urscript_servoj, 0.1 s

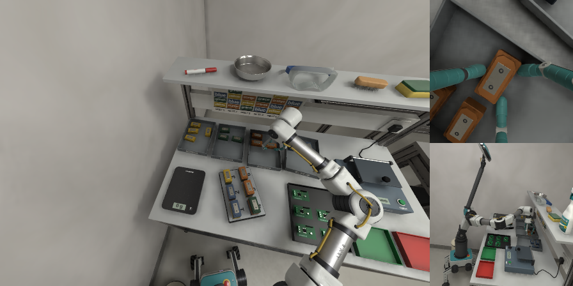R joints 132 55 -99 90 92 -97 -130, 726 -423 19, 16 -12 -98, -94 29 -19, 44, tips 0 -29 200, 24 15 199, -25 14 199. Torso joints 141. Base. Camera 314 -20 736, 56 -9 -82, -16 -99 0
servoj([2.3006, 0.9626, -1.7348, 1.5627, 1.6117, -1.6901, -2.2660])
rq_move(190)
set_thumb([0.000, -0.029, 0.200])
set_index([0.024, 0.015, 0.199])
set_middle([-0.025, 0.014, 0.199])
set_torso([0.141])
set_base([0.000, 0.000, 0.0000])

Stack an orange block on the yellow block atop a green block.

servoj([2.3031, 0.9630, -1.7340, 1.5652, 1.6118, -1.6930, -2.2646])
rq_move(193)
set_thumb([0.000, -0.027, 0.199])
set_index([0.024, 0.014, 0.199])
set_middle([-0.024, 0.014, 0.199])
set_base([0.000, 0.000, 0.0001])
